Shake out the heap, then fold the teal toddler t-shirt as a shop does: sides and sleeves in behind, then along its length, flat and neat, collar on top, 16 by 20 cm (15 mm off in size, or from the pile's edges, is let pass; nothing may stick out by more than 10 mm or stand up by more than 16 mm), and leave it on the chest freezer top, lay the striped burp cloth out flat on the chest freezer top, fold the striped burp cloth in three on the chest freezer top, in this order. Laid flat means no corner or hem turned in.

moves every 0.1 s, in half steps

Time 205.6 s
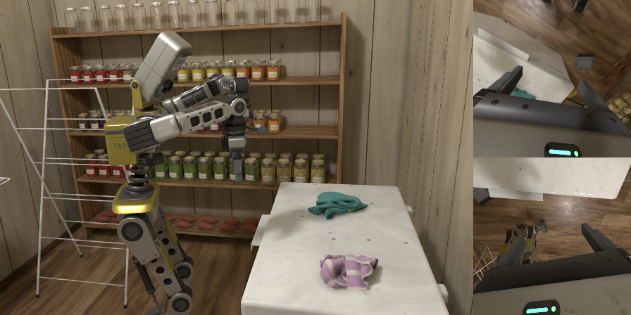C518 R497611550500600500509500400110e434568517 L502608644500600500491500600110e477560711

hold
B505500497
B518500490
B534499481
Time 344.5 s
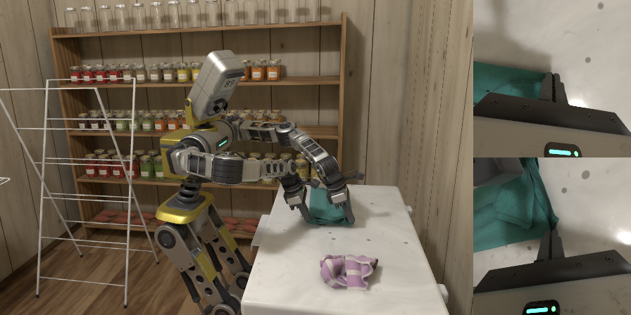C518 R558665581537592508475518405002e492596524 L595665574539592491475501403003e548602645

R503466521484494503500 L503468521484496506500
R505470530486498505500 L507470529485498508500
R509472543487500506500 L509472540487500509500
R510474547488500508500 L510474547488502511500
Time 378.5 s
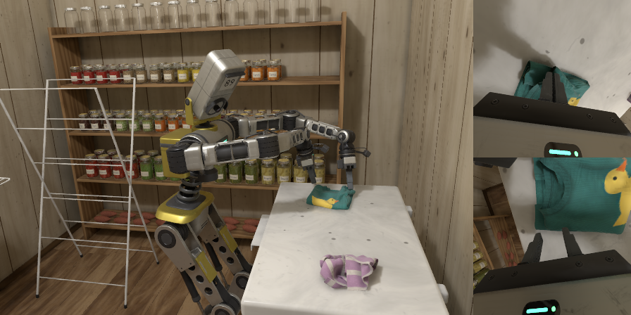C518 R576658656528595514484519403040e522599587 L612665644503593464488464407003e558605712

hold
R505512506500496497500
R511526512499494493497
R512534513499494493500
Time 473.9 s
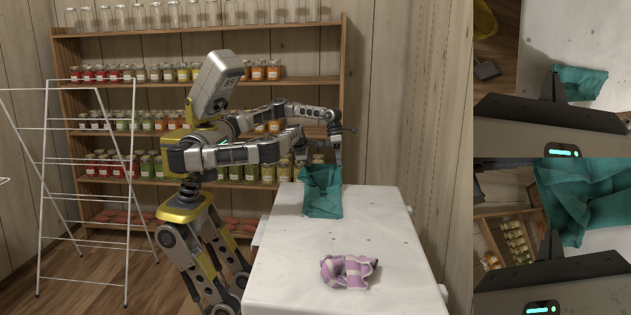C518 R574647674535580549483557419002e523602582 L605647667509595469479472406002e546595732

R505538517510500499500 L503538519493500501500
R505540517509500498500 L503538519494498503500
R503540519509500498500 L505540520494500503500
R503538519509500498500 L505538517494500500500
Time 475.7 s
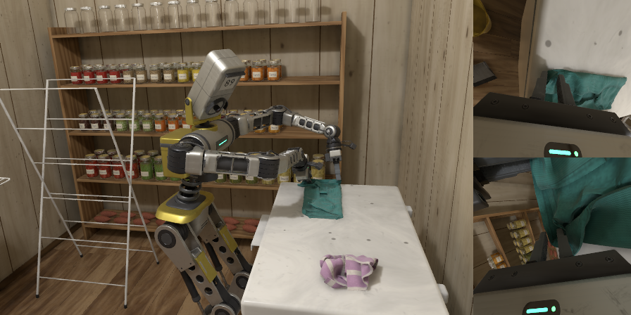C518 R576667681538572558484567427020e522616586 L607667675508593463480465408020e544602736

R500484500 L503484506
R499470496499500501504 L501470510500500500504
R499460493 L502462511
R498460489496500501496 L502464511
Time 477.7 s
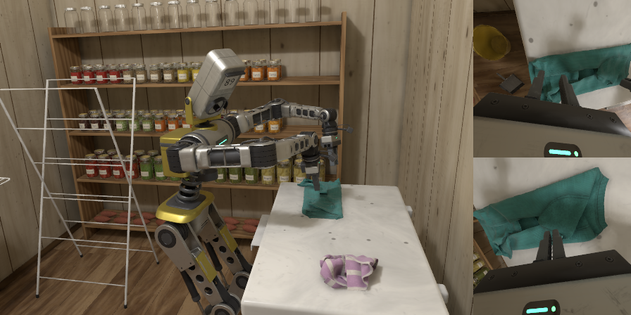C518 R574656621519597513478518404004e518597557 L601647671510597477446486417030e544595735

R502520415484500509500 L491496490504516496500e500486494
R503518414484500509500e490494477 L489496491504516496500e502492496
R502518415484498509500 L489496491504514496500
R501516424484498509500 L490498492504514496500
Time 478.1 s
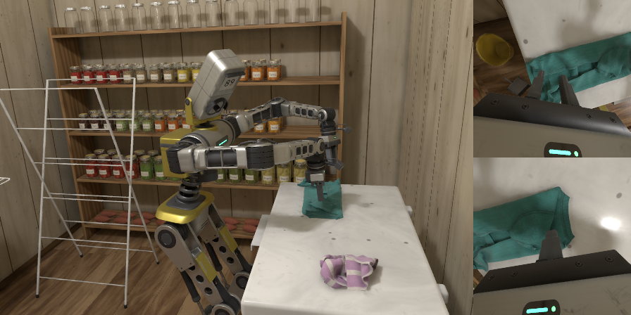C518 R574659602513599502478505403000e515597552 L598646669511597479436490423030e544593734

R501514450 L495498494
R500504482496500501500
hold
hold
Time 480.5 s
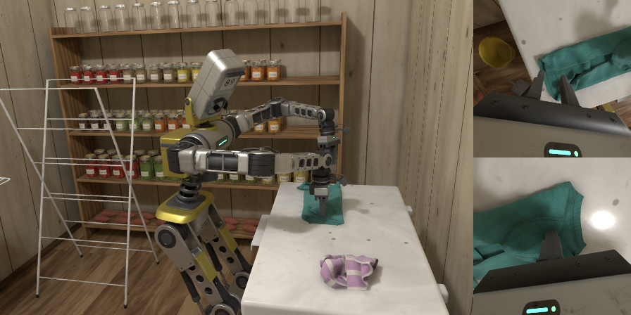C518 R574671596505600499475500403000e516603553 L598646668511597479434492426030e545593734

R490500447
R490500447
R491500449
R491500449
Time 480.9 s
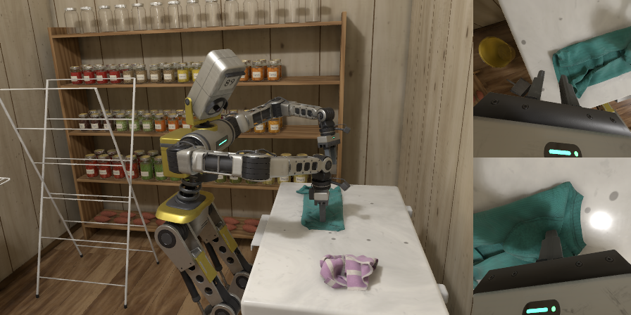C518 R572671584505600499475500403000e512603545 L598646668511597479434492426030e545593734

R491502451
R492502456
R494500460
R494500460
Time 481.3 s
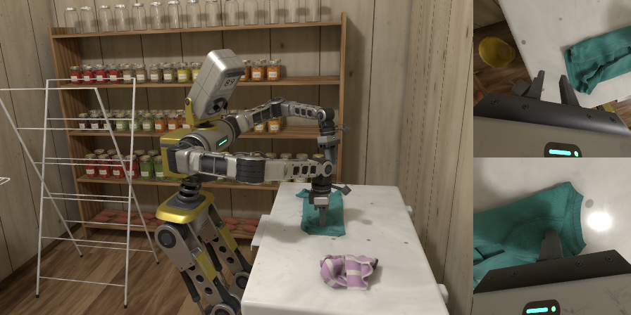C518 R570671575505600499475500403000e508603539 L598646668511597479434492426030e545593734

R492500459
R492502459
R492500459
R492500461
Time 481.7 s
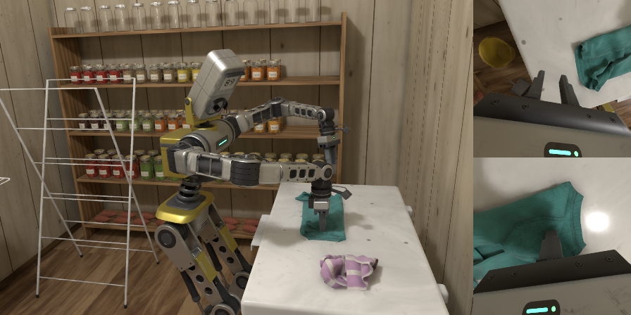C518 R569671567505600499475500403000e504603534 L598646668511597479434492426030e545593734

R494500460
R493498463
R494482476499502499500
R496462493500506497500e490472492
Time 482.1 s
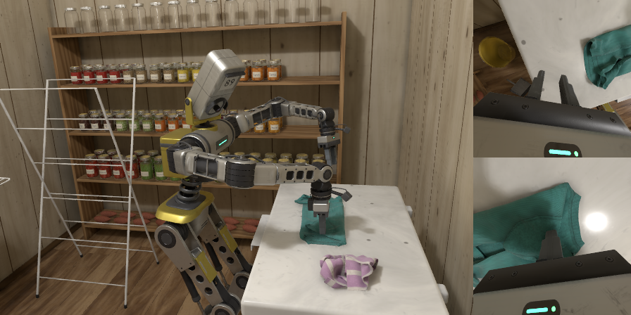C518 R567669560505600499474500403000e500602530 L598646668511597479434492426030e545593734

R499452501499508496500e493472495
R499456501499508496500e489476494
R500474500500504497500
R500490500
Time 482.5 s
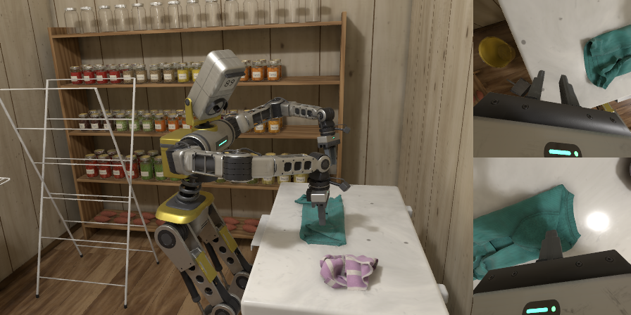C518 R567661560508600498470500405000e498597529 L598646668511597479434492426030e545594734

hold
hold
R496494531502508496510
R493488560503514495500
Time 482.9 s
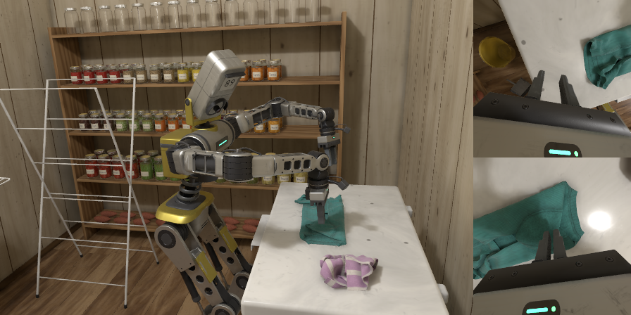C518 R566660564509600499467502406010e498597530 L598646668511597479434492426030e545594734

R490484573503516495500
R490486573503518495505
R490486573503518492500
R490486573503518492505
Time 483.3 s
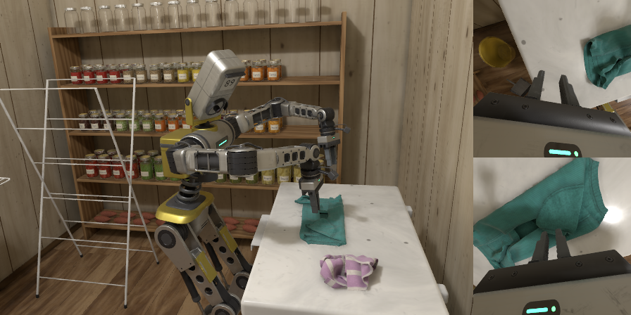C518 R564657580514599499455506411020e502595533 L598646668511597479434492426030e545594734

R490486573505518493500
R489488572505518493500
R485498576506520495500
R480510580506522495505
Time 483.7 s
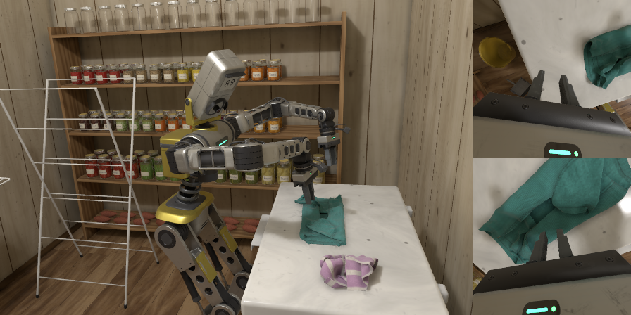C518 R562655594518598500445510417020e506593539 L598646668511597479434492426030e545594734

R477518580506524495500e526496538
R476520581507524496500
R476518581507524496500
R476518581507524496505
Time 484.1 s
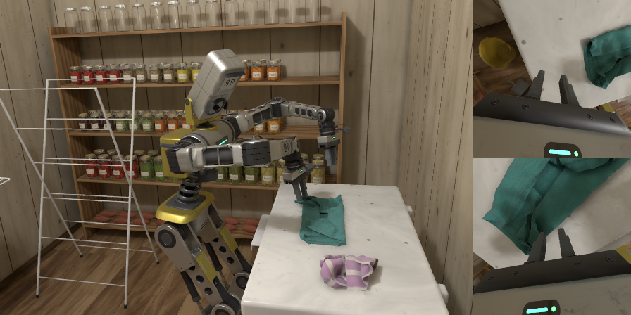C518 R557660613522597501430516430030e512593548 L598646668511597480434492426030e545593734

R477516580507524493500
R478518574506524495500
R488522546506516497500
R500526518
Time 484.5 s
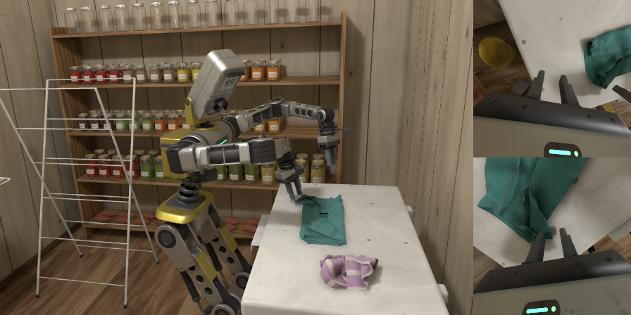C518 R553663626525597501422521441030e517595558 L598646668511597479434492426030e545593734

R505528503
R504528502
R504528502
R506526500500500500494
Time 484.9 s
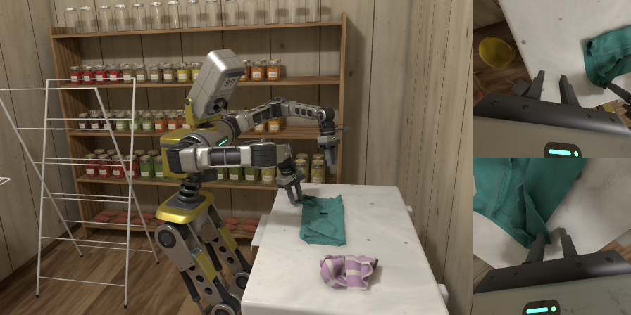C518 R555670626525597502422521441030e518598559 L598646668511597479434492426030e545593734

R506516500
R504506502500500500494
hold
R501500501500500500494
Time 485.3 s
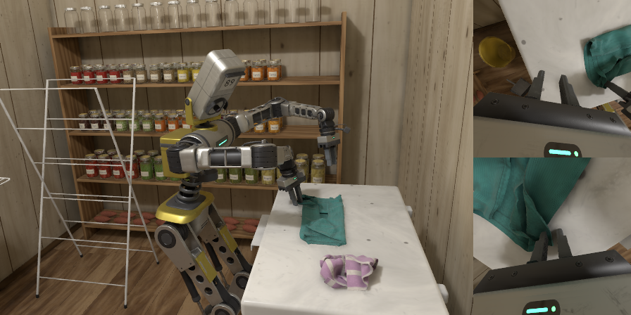C518 R555671627525597502422521441018e519599560 L598646668511597479434492426030e545593734

R503500503
R503500503500500500496
R503500503
R503500503500500500495
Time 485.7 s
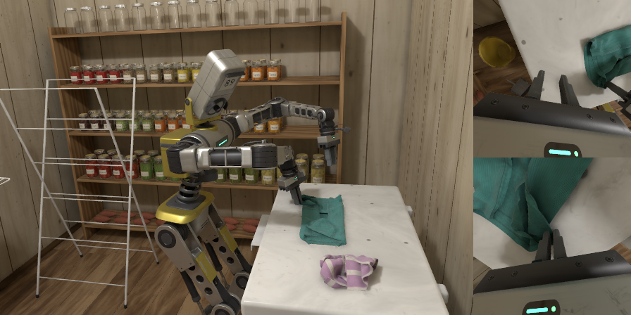C518 R556672627525597502422521441007e519600561 L598646668511597479434492426030e545593734

hold
R501500501
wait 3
R501498501
R498490504501508501500
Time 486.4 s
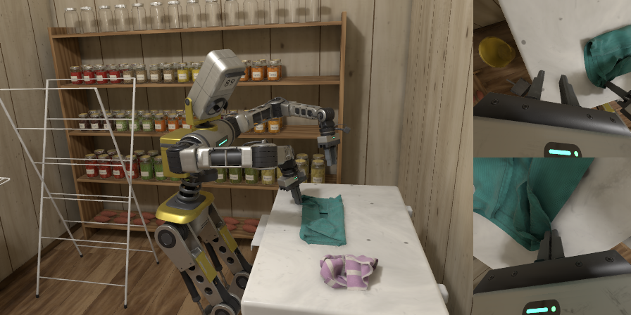C518 R556671628525597502422521441002e519600561 L598646668511597479434492426030e545593734

R495480507503516503500
R494476508501520504500
R494476508501522504500
R494476508503522503500
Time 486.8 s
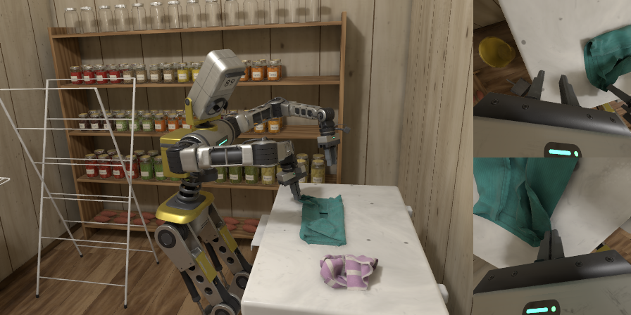C518 R555667629523597500415520451002e519598563 L598646668511597479434492426030e545593734

R495476510503522503500
R497478511503526503500
R499482511503528503500
R501482510504530502500
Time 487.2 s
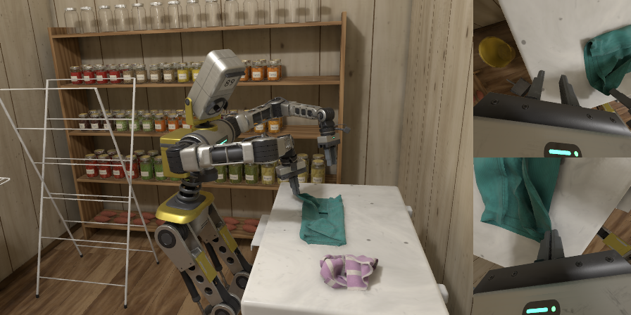C518 R554663631520598498407519467002e520596566 L598646668511597479434492426030e545593734

R502482511504532502500
R502484511504532504500
R501486510503528503500
R501490507501518501500
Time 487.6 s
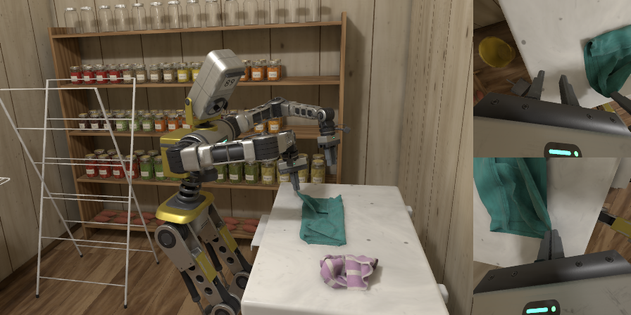C518 R555659634517598496402517492002e520594569 L598646668511597479434492426030e545593734

hold
hold
hold
R499502499500500497500 L488510478505492506500
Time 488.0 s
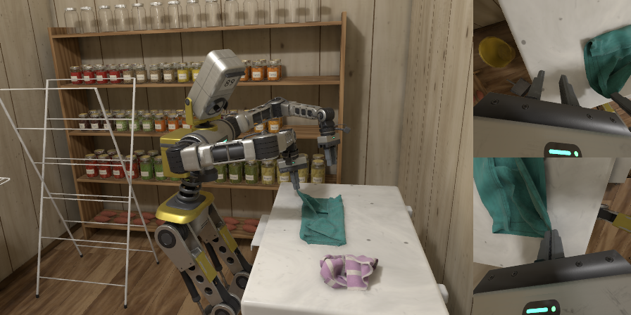C518 R555658634517598496402517495002e521594569 L598646668511597480434492425030e545593734

R499502499500500492500 L478520455508482512497
R499500499499500490500 L473524443509478513500
R500500500498500491500 L473524446508476512500
R500500503498500491500 L472524447509476513500
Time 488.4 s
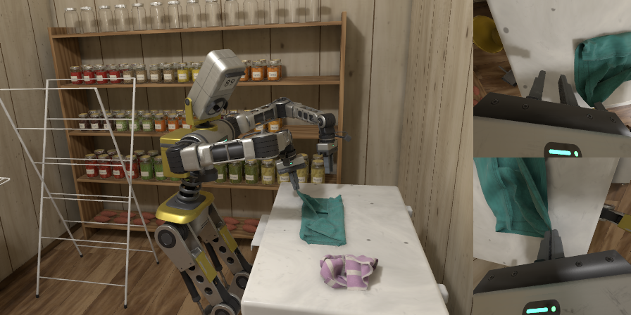C518 R555658634524597495403523495002e520593569 L592651656504599488448492415027e550592725

R500502500499500490500 L470524446509478513500
R499502499499500490500 L472522445509478513500
R499500499499500490500 L472524447506478513500e523494445
R500500500498500491500 L472524447506478513500
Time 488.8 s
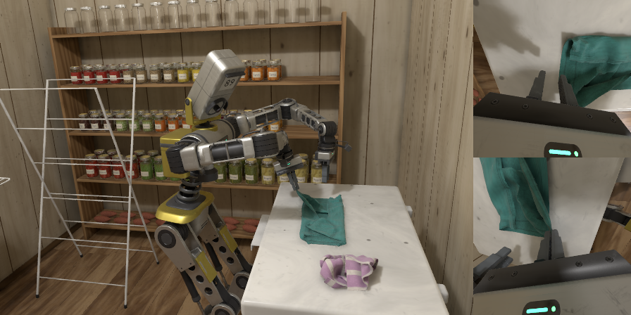C518 R554659634531595494405530494002e520592569 L585656645496600494463493407027e556591714

R500500500499500493500 L474522448508478512500
R499500501500500494500 L476530455508482509500
R500500500500500497500 L478538463508488506500
L480542469508490503500
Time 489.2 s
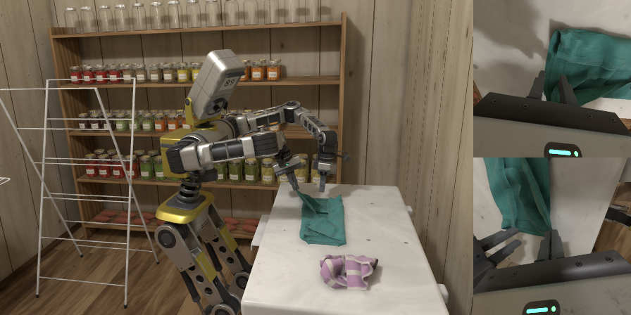C518 R554659634534594493406533494002e520592569 L580663636490600500475497403027e559593703

L483538472508492503500
L487532482
L495526494
L499522501
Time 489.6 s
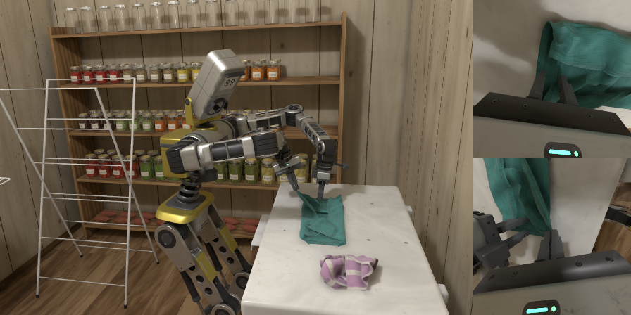C518 R554659634533594493406533494002e520592569 L578670633489599503478500402027e561596697

L500520500500500500494
L500512497
L499504496500500500493
L499500496
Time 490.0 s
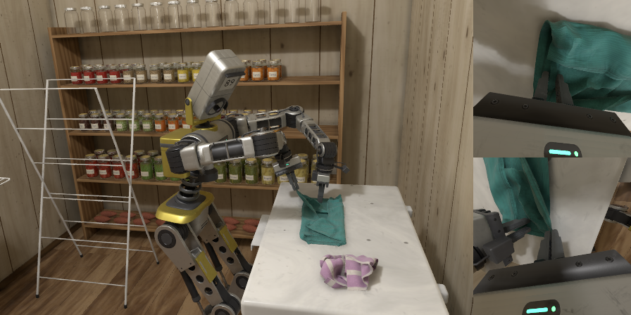C518 R554659634533594493406533494002e520592569 L578672632489599503478500402016e561597696

L497500494500500500493
L499500493
L499500493500500500497
L500500494
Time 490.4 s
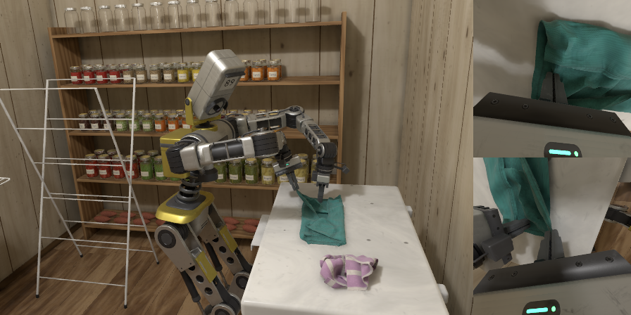C518 R554659634533594493406533494002e520592569 L578672631489599503478500402002e561597695

L499500496
L499500496
L497500494
hold
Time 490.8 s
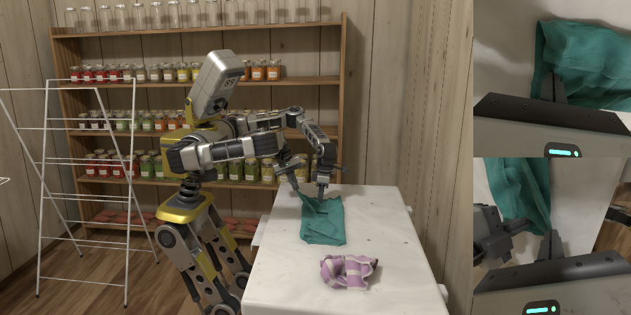C518 R554659634533594493406533494002e520592569 L577672630489599503478500402002e561597694

hold
hold
L501500501
L503492506
L504482510
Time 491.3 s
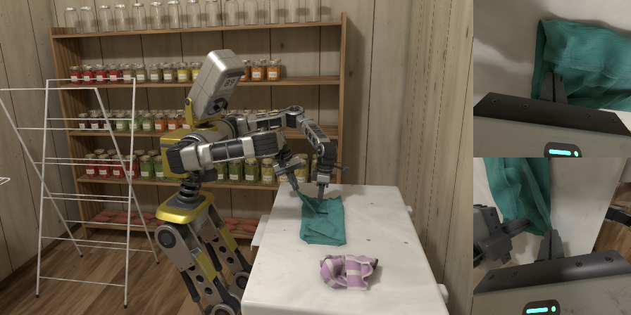C518 R554659634533594493406533494002e520592569 L578671631489599503478500402002e561597695

L502478511
L501480513
L503486516
L505492517
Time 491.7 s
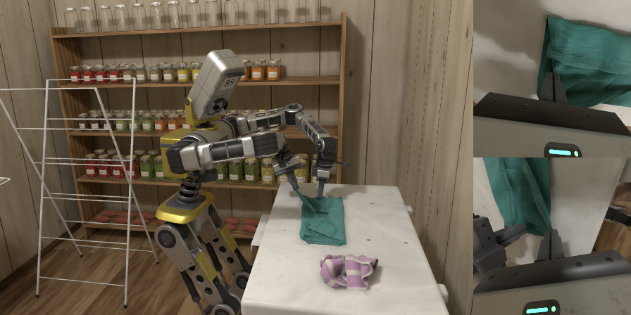C518 R554659634533594493406533494002e520592569 L578667633489599503478500402002e560595698

L502496517
L502498517
L503498519
L505498517
